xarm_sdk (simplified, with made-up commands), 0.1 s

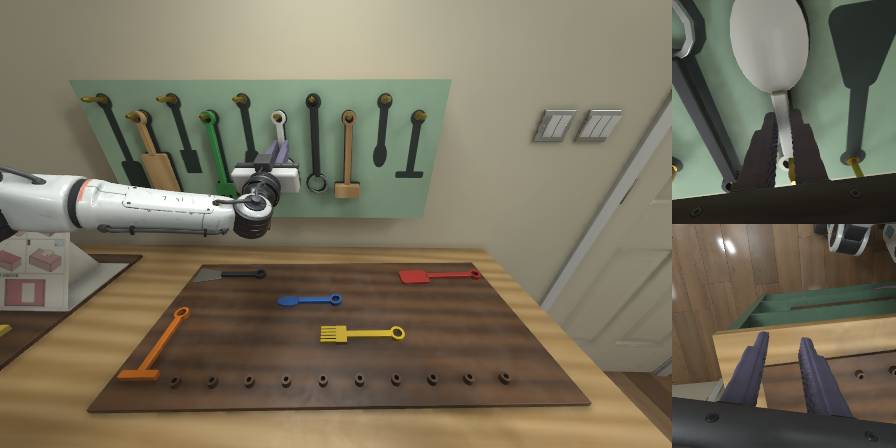R 350 -330 181, 0 0 -100, -1 100 0, 34. L 687 321 385, 93 25 28, -26 97 0, 15. Base. Head 16 29. Camera 157 25 488, 84 24 -48, 27 -96 0
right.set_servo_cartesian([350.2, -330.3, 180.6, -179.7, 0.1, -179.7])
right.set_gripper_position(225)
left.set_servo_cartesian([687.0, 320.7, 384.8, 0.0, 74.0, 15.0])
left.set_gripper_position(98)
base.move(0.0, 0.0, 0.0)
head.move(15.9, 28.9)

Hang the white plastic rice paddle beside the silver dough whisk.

left.set_servo_cartesian([686.9, 320.8, 385.4, 0.1, 73.9, 15.0])
left.set_gripper_position(224)
